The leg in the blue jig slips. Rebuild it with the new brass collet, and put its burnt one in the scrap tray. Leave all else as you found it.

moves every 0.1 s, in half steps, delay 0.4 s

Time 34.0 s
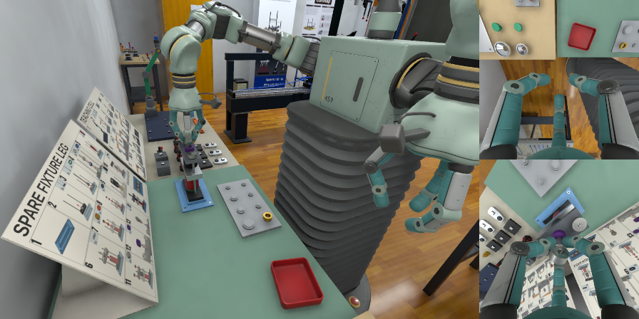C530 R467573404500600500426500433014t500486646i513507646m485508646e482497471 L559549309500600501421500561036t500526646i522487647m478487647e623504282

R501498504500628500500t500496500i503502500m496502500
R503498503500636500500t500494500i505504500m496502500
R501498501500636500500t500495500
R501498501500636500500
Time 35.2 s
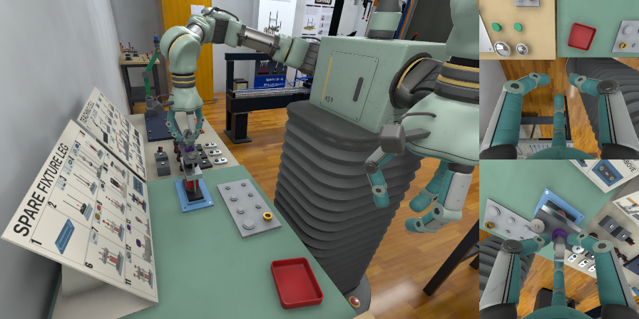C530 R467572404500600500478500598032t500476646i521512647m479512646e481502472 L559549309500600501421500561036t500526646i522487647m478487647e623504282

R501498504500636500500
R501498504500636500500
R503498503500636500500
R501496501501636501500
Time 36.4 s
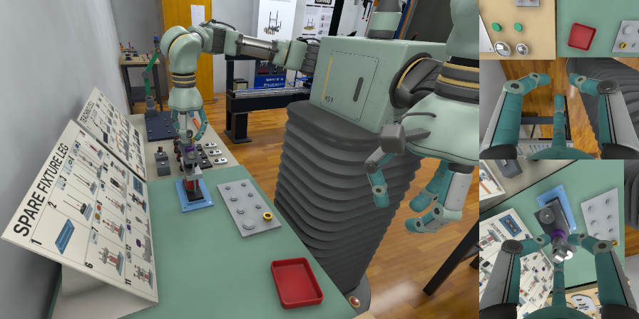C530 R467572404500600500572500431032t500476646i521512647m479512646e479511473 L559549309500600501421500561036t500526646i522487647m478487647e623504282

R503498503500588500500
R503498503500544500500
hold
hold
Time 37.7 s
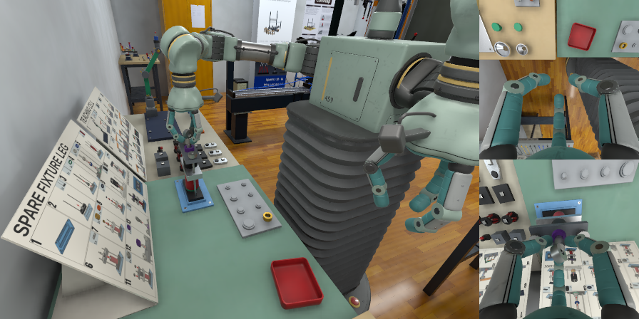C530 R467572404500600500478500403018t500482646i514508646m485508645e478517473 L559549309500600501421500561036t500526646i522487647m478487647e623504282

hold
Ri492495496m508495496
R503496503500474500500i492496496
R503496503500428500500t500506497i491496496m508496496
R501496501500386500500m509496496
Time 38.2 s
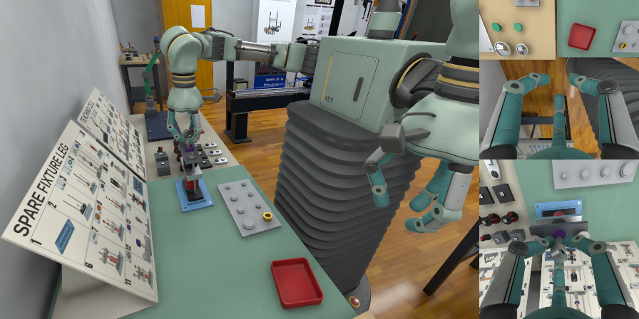C530 R467572404500600500478500403015t500484645i513507645m486508645e478517473 L559549309500600501421500561036t500526646i522487647m478487647e623504282

R500496503499366499500i492495496
R500496503499362499500t500507497i491494495m511496495
R501496504500360500500t500508497i490493495m513495494
R503496503499360501500t500508496i489492494m514495493
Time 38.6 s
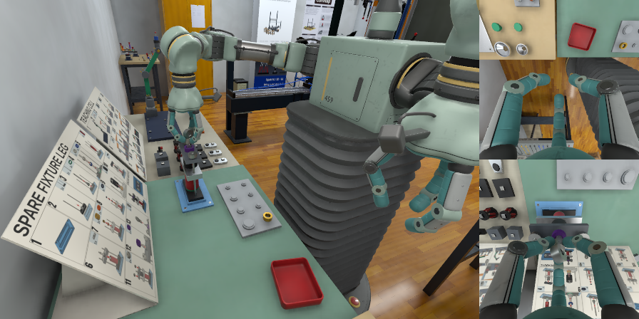C530 R467572404500600500503500400015t500484645i513508645m485507645e479515473 L559549309500600501421500561036t500526646i522487647m478487647e623504282

R503496503499360501500
R501496501499360501500
R501496501500360500500
R501496501500360500500
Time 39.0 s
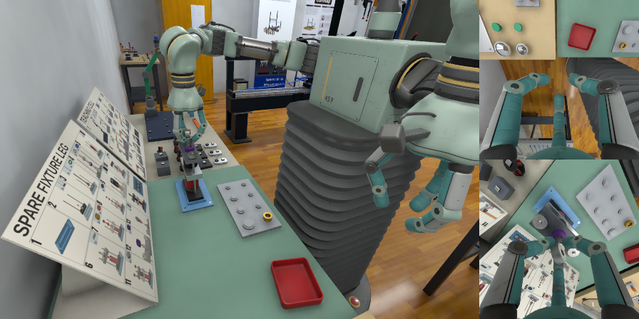C530 R467572404500600500578500437015t500485645i513507645m485507645e479510473 L559549309500600501421500561036t500526646i522487647m478487647e623504282

R501496501500360500500
R503496503500360500500
R503496503499360501500
R503496503499360499500
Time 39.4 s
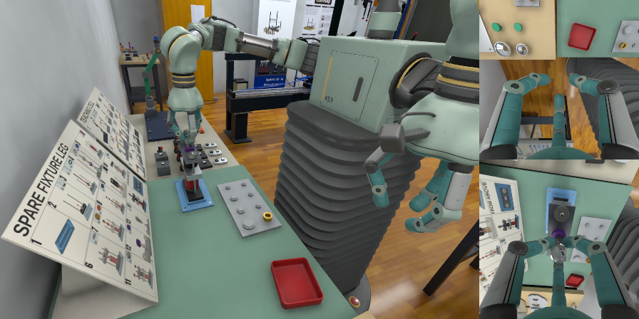C530 R467572404500600500598500519015t500484645i513507645m486507645e480506473 L559549309500600501421500561036t500526646i522487647m478487647e623504282

R503496503499360499500
R503496503500360500500
R503496503499360501500
R503496503500360500500
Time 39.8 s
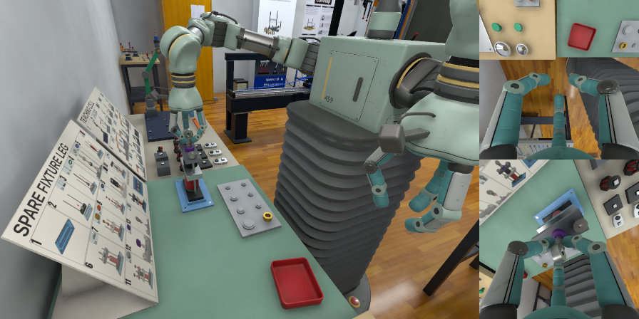C530 R467572404500600500548500588014t500484645i513507645m486507645e480503472 L559549309500600501421500561036t500526646i522487647m478487647e623504282

R503496503499360499500
R503496503499360499500
R501496504499360499500
R501496504499360501500
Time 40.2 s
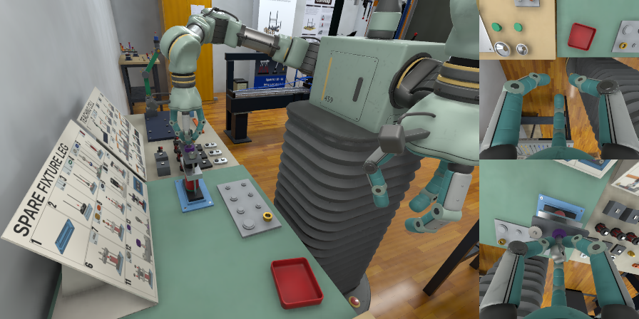C530 R467572404500600500464500593014t500484645i513507645m486507645e481500472 L559549309500600501421500561036t500526646i522487647m478487647e623504282

R503494503500360500500
R503496503500360500500i488493493m511494494
R501496501500360500500
R501488504500386500500
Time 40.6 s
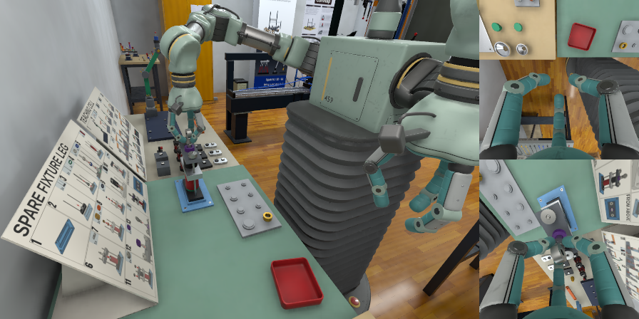C530 R467572404501600500405501532014t500485645i513506645m487508645e482499471 L559549309500600501421500561036t500526646i522487647m478487647e623504282

R501474504500432500500
R501460504
R501452501
R501450501
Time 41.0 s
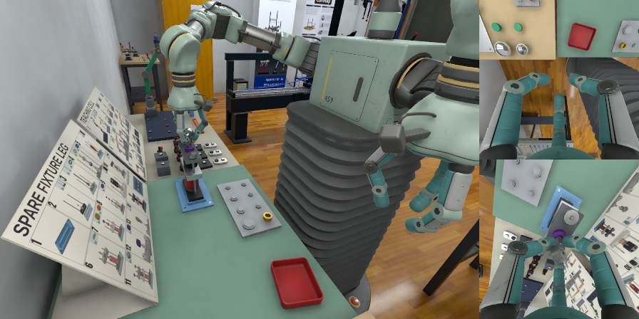C530 R467572403500600500414500449014t500485645i513506645m486507645e482497471 L559549309500600501421500561036t500526646i522487647m478487647e623504282

R501456501
R501468504
hold
hold
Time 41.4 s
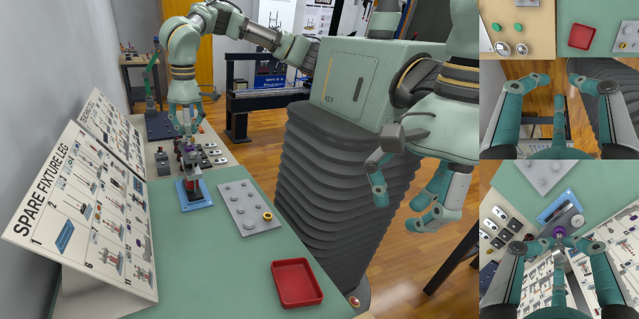C530 R467565404500600500426500433014t500485645i513506645m486507645e484492471 L559549309500600501421500561036t500526646i522487647m478487647e623504282

hold
R501498501
Rt500507497i487493493m511493494
hold
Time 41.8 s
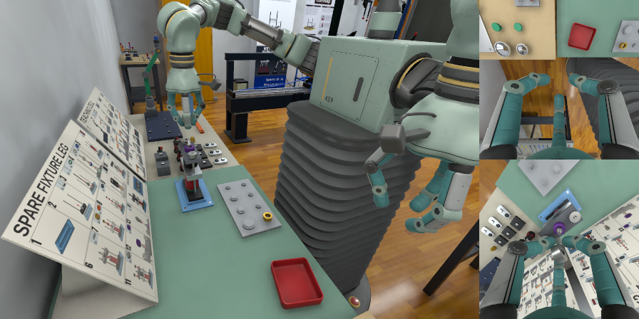C530 R467560404500600500426500433014t500485645i513506645m486507645e485490471 L559549309500600501421500561036t500526646i522487647m478487647e623504282

hold
R507504490500532500500
R515510475500566500500
R522518459500602500500
R526520452499620501500
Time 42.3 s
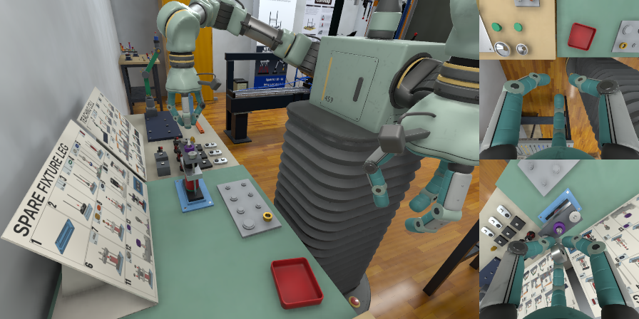C530 R467561403500600500426500433014t500484645i513506645m486506645e485490471 L559549309500600501421500561036t500526646i522487647m478487647e623504282

R528522448499630501500
R529522447499632501500
R529522447500634500500
R531526448500634500500
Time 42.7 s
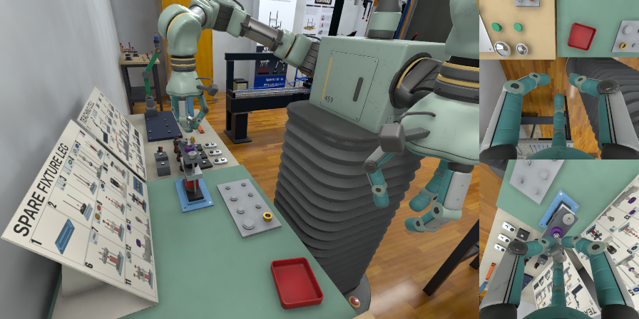C530 R469563398501600500404501470014t500484645i513506645m486506645e484493465 L559549309500600501421500561036t500526646i522487647m478487647e623504282

R528528448500634500500
R528534448499634501500
R528540448499634501500
R528550448499634501500
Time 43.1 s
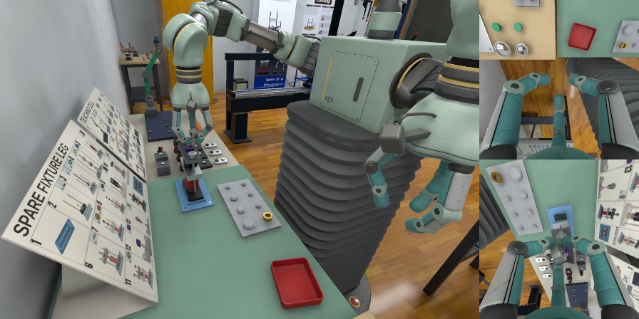C530 R474568388500600500413500550014t500484645i513506645m486506645e484497456 L559549309500600501421500561036t500526646i522487647m478487647e623504282

R529566450499630499500
R526582452499624499500
R522594459500602500500
R516602471499578501500
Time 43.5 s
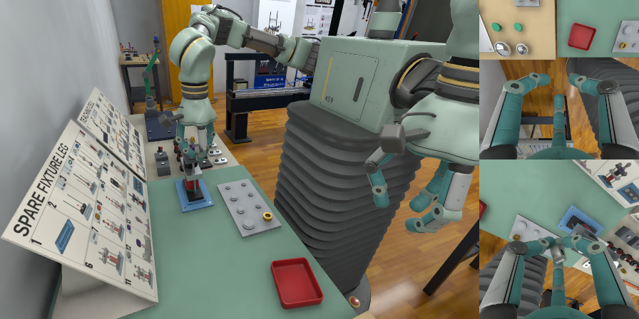C530 R479575378500600500479500598014t500484645i513506645m486506645e484503446 L559549309500600501421500561036t500526646i522487647m478487647e623504282

R512604483499546501500i488492493m512495494
R507604496499524501500
R503598500
R503590503
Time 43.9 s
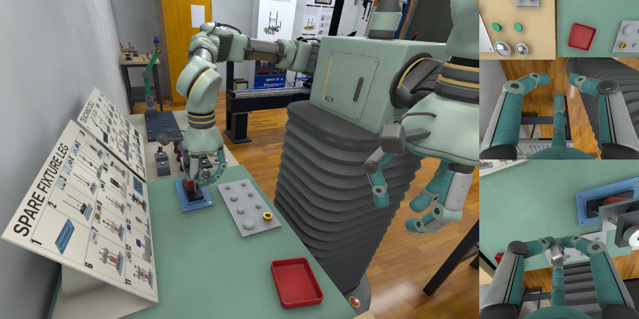C530 R483590369501600500548499587014t500484645i513506645m486506645e485517437 L559549308500600501421500561036t500526646i522487647m478487647e622504282

R501570501
R503552503
R500536503
R503528503
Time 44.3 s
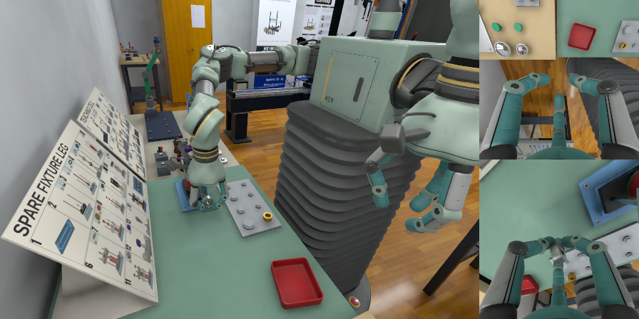C530 R484609368500600500562500579014t500484645i513505645m486506645e486530435 L559549309500600501421500561036t500526646i522487647m478487647e622504282

hold
hold
R500498503
hold
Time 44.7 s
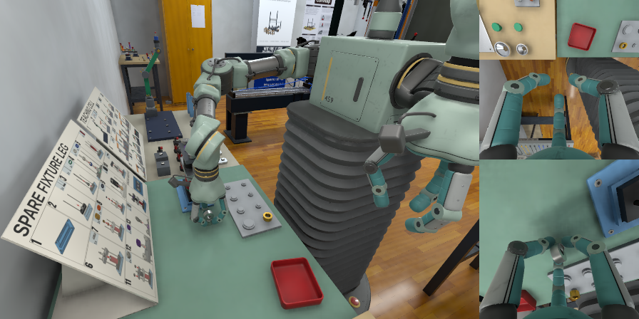C530 R484619368500600500561500579014t500484645i513505645m486506645e487536434 L559549309500600501421500561036t500526646i522487647m478487647e622504282

hold
hold
Rt500506498i491495495m509496496
Rt500502499i497498498m503498498
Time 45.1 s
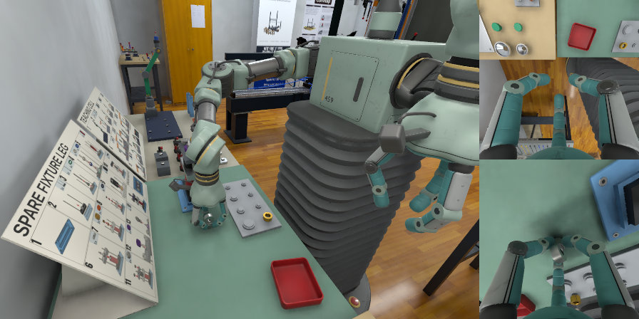C530 R484621368500600500561500579014t500484645i513505645m486506645e487536434 L559549309500600501421500561036t500526646i522487647m478487647e622504282

R501496501t500499500i501500500m499500500
Rt500498500i502501500m498501500
Rt500497500i503501500m498502500
Rt500496500i503502500m497502500
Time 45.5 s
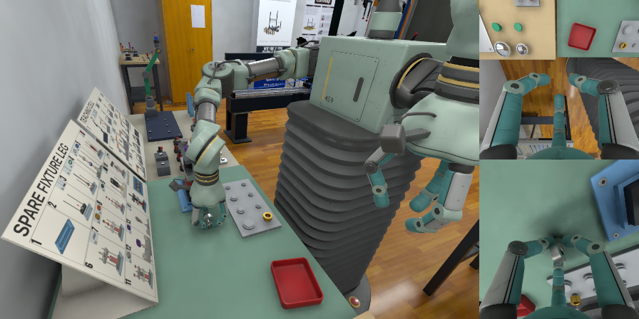C530 R484621368500600500561500579015t500483646i513506645m486506645e487536434 L559549309500600501421500561036t500526646i522487647m478487647e622504282

Rt500498500i503502500
Rt500498500i504503501m497502501
R501494504t500498501i503503501m498503501
R501476504i502503501
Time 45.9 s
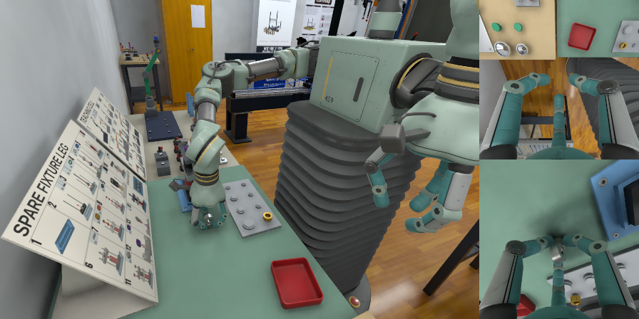C530 R484621368500600500561500579022t500480646i516507645m483508645e487536434 L559549309500600501421500561036t500526646i522487647m478487647e622504282

R500454503
R501432501t500499500m499501500
R503422503i501501500
R503408503
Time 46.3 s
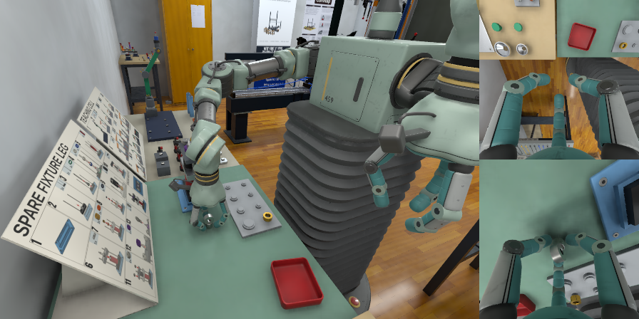C530 R484620368500600500561500579029t500477647i520510646m480511646e486536434 L559549309500600501421500561036t500526646i522487647m478487647e622504282

R501396504e496444507
R500386503500502500500e498436507
R500382506501504499500
R497380511501516499500
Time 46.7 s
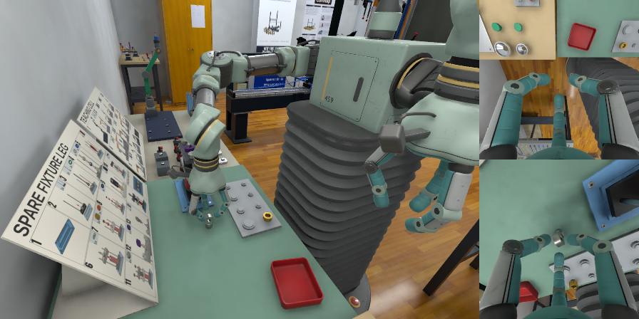C530 R484607368500600500561500579031t500476647i520512646m479512646e485527435 L559549309500600501421500561036t500526646i522487647m478487647e622504282

R492382524501532499500
R484390544500564500500
R475402563500594500500
R467424576500618500500
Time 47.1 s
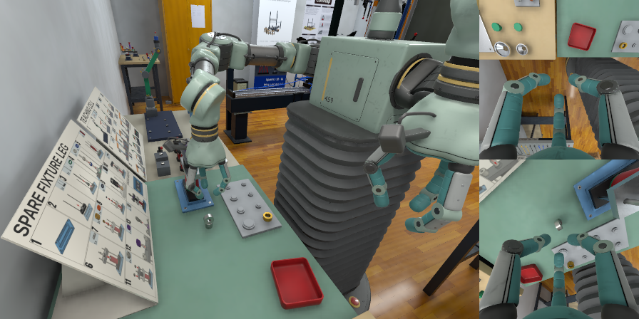C530 R484586368500600500564500577031t500476647i521512646m479512646e485514438 L559549309500600501421500561036t500526646i522487647m478487647e622504282

R464448581500628500500
R464468584500632500500
R464482584501634499500
R464490584500634497500
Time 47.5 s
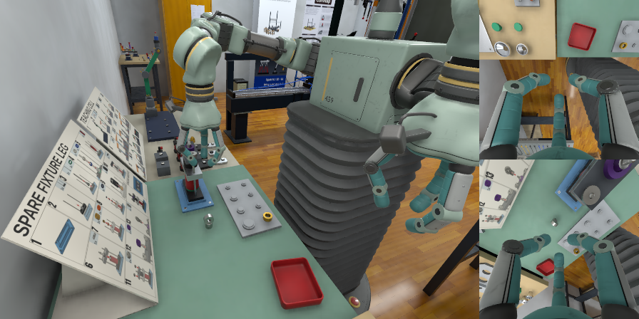C530 R480568377500600500593500536032t500476647i521512646m479512646e483503448 L559549309500600501421500561036t500526646i522487647m478487647e622504282

R464492584500634500500
R464494584500634500500
R463494586500634500500
R464500584501634499500
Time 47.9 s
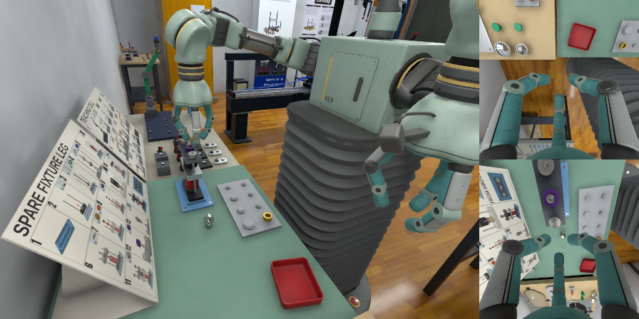C530 R473564392500600500589500455032t500476647i521512646m479512646e481503463 L559549309500600501421500561036t500526646i522487647m478487647e623504282

R464510578501626499500
R475536557500592500500
R488556534500552500500
R497562514499520499500
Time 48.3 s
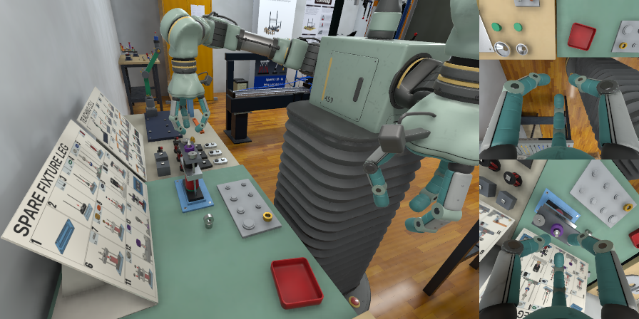C530 R466564407500600499526499403032t500476647i521512646m479512646e480506477 L559549309500600501421500561036t500526646i522487647m478487647e623504282

R500552506496506499500
R500538503489502497500
R501528504487500496500
R501516504489500497500 L503496503
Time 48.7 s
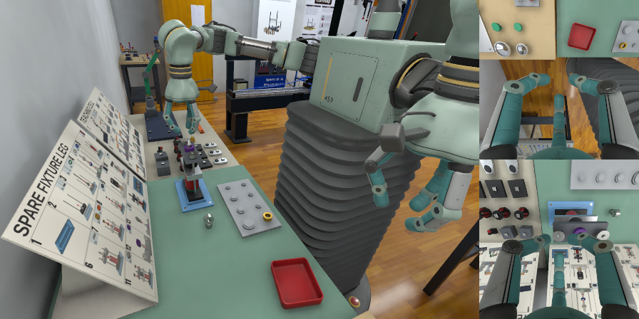C530 R462572414501600500484500401032t500476647i521512646m479512646e480514483 L559549309500600501421500561036t500526646i522487647m478487647e623504282

hold
hold
hold
hold
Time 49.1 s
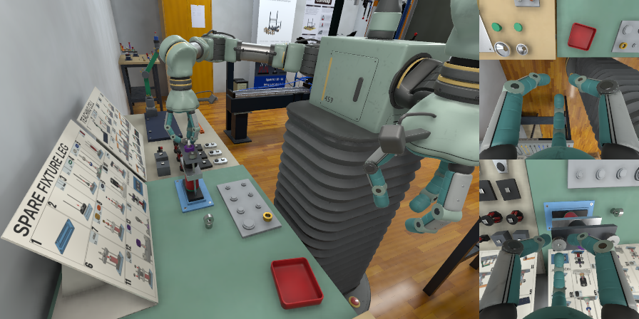C530 R462578415503600493482494402032t500476647i521512646m479512646e480520487 L559549309500600501421500561036t500526646i522487647m478487647e623504282

hold
Rt500504500i497498500m503498500
Rt500505500i496498500m504498500
Rt500505500
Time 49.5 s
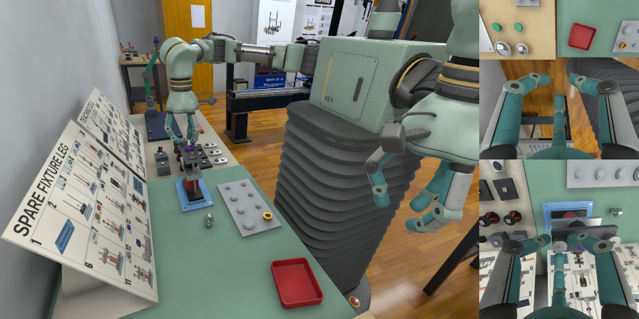C530 R462579414503600492482493402032t500476647i521512646m479512646e480520487 L559549308500600501421500561036t500526646i522487647m478487647e623504282

Rt500505500i496498500m504498500
Ri496498500m500501500
Rt500502499i498499499m503498499
Rt500506497i493496496m508495496
Rt500509495i489494494m513492493
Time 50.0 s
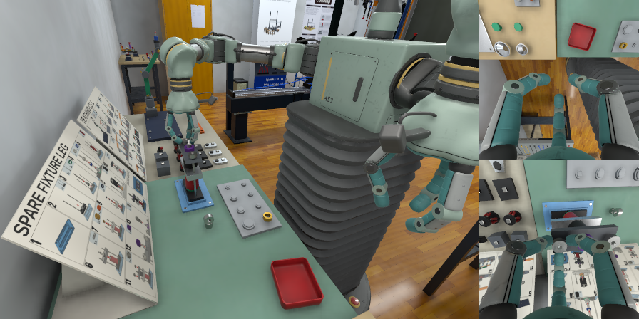C530 R462579415503600492483493402023t500481647i517510646m482510647e480520487 L559549308500600501421500561036t500526646i522487647m478487647e623504282

R501498501500498500500i489494494
R503498500500488500500
R503496500500476500500
R503496500499464501500m512495495
R501496501499458504500i491493495
R501496501499452504500
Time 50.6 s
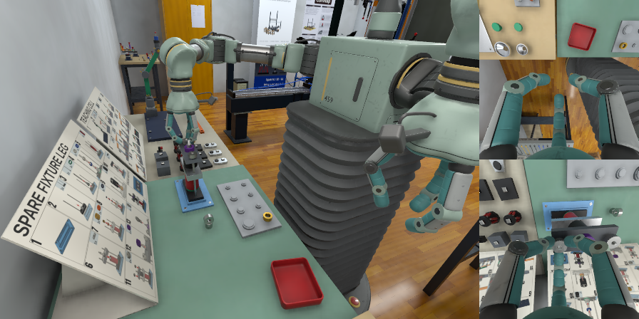C530 R462579415503600493483493402019t500484646i515509646m484509646e480520487 L559549308500600501421500561036t500526646i522487647m478487647e623504282

R501498501499448504500t500510495i489493494m514495493
R503498500497442503500t500509496i491494495m512495494
R501496501497436506500
R501496501497426506500t500510495i489493494m514495493
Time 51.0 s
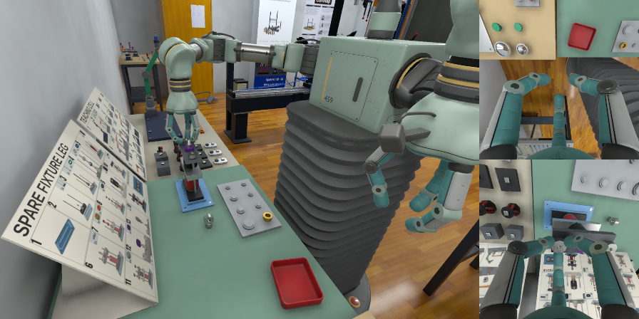C530 R462579414503600493505493400019t500483646i515509646m483508646e480519487 L559549309500600501421500561036t500526646i522487647m478487647e623504282

R503496500497416506500t500512495i487492493m516494492
R503496500496400507500t500509496i491494495m512496494
R504496501496386510500i490493495m513495494
R504496501496376510500t500511495i488493494m514494493
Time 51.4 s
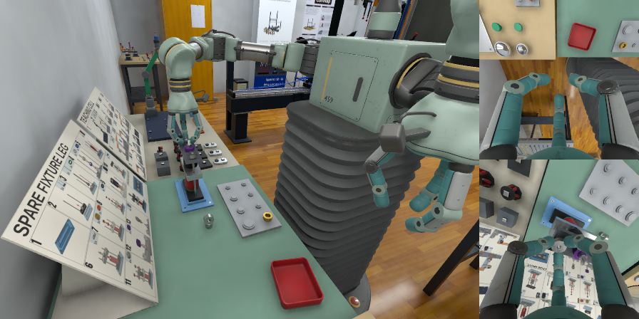C530 R462579414503600493541492409019t500483646i515509645m484508646e480517487 L559549309500600501421500561036t500526646i522487647m478487647e623504282

R504496501496374510500t500513494i486492493m516493492
R503496500496372510500i485491492m517493491
R501496501496372510500
R501498501496372510500
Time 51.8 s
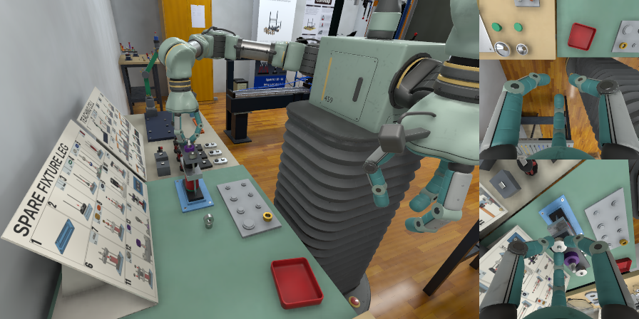C530 R462579414503600493587494452019t500483646i515508645m484509646e480514486 L559549309500600501421500561036t500526646i522487647m478487647e623504282

R503496503496374510500
R503496503496374510500
R503496503496372510500
R503496503496372510500
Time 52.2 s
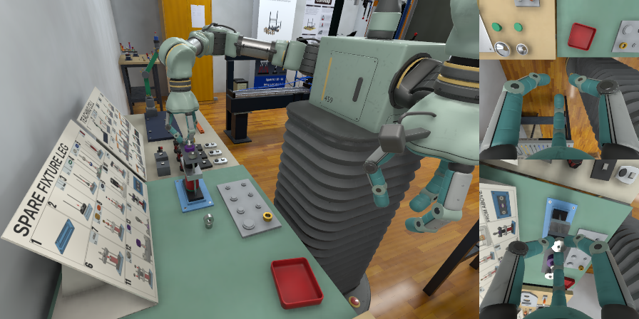C530 R462579414503600493596499529018t500483646i515508645m484508646e480512486 L559549309500600501421500561036t500526646i522487647m478487647e623504282

R503496503496372510500
R503496503494372508500
R501496501494372508500
R501496501494372508500
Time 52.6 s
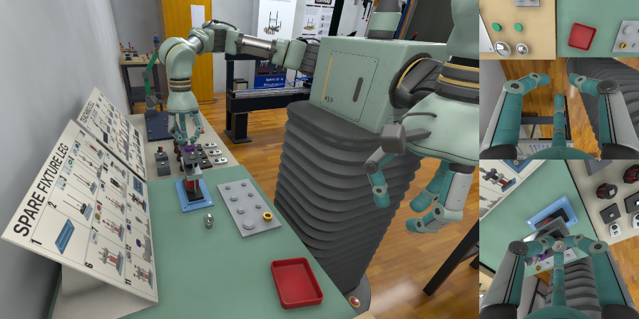C530 R462579414503600493547505588018t500483646i515508645m484508646e481509485 L559549308500600501421500561036t500526646i522487647m478487647e623504282

R501496501496374510500
R501496501496374510500
R501496501496372510500
R500496503496372510500
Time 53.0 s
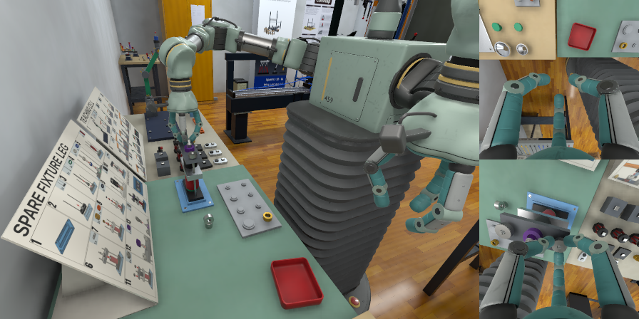C530 R462579414503600493469508595018t500483646i515508645m485508645e481507485 L559549308500600501421500561036t500526646i522487647m478487647e623504282

R500496503496372510500
R501496501496374510500
R501496501496380507500t500513493i484492491m515493492
R501496501497416506500
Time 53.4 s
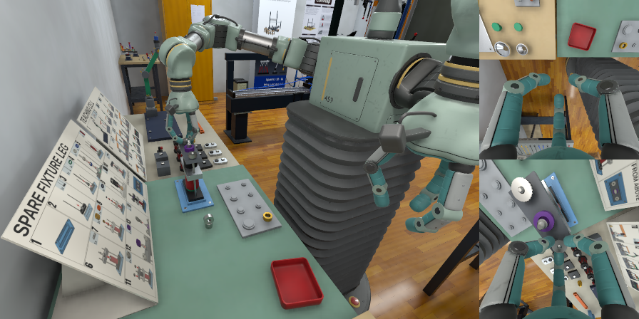C530 R462579414503600493411506544018t500483646i516508646m485508645e481505485 L559549309500600501421500561036t500526646i522487647m478487647e623504282

R501496501
hold
Rt500512494i486493492m513494493
Rt500510495i488493494m512495495
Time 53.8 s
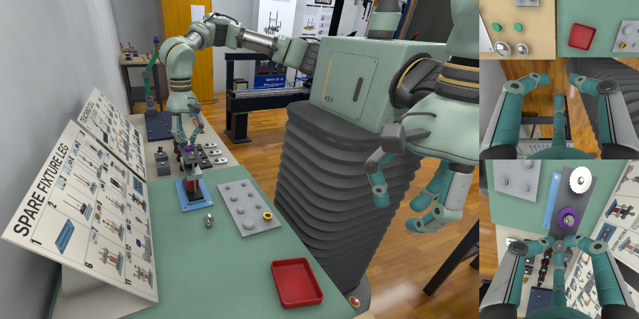C530 R462579414503600493405501470018t500484646i516508646m485508645e481504484 L559549309500600501421500561036t500526646i522487647m478487647e623504282

R501496501500502500500t500508496i490495495m510496496
R501494501500514497500t500503499i497498499m504498499
R501492501500534497500t500499500i501500500m499500500
R503488500500572494500t500498500i502501500m498501500
R503482500503608492500
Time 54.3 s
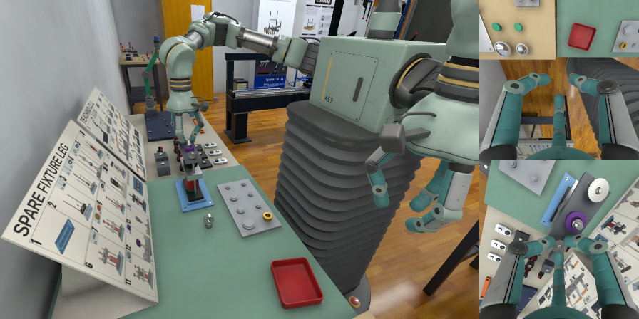C530 R462579414503600493408500461019t500483646i516508646m485509645e481504484 L559549309500600501421500561036t500526646i522487647m478487647e623504282

R503480503504630490500
R501482504504636490500
R501488504504636490500t500498500i501501500
R500494503504636490500m499501500e499504496
